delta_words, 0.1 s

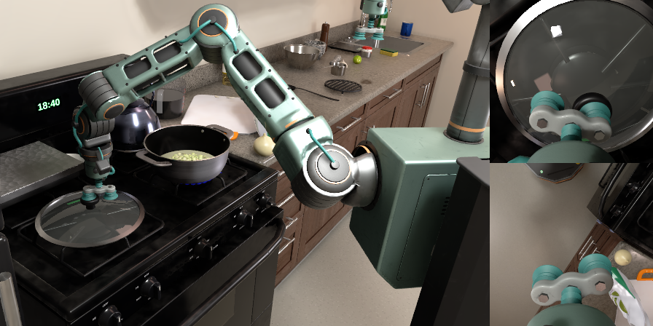R 322 233 1167, 0 100 0, -98 0 -17, 40. L -297 578 913, -1 100 0, -98 -1 -18, 40. Camera 675, 3 46 89, 100 -6 0

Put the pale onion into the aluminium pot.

R right 0 L right 1 up 7 tipaway 0
